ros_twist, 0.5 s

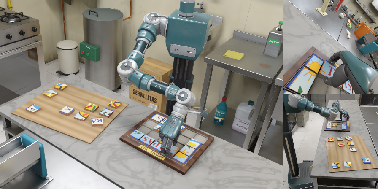R 590 110 45, 1 0 -100, 96 -27 1, 49, tips 15 15 124, 24 79 125, 7 79 125, -10 42 56, -22 42 51. Base. Camera 1572 273 897, -82 -26 -52, -34 94 6

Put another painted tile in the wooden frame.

twist: {linear: {x: -0.001, y: -0.004, z: -0.027}, angular: {x: 0.01, y: 0.00, z: -0.01}}
gripper: {position: 0.035}
thumb: {thumb_x: -0.001, thumb_y: -0.013, thumb_z: 0.002}
index: {index_x: 0.000, index_y: 0.006, index_z: 0.001}
middle: {middle_x: -0.001, middle_y: 0.006, middle_z: 0.001}
ring: {ring_x: 0.000, ring_y: 0.000, ring_z: 0.000}
little: {little_x: 0.000, little_y: 0.000, little_z: 0.000}
cmd_vel: {linear: {x: 0.000, y: 0.000}, angular: {z: 0.000}}
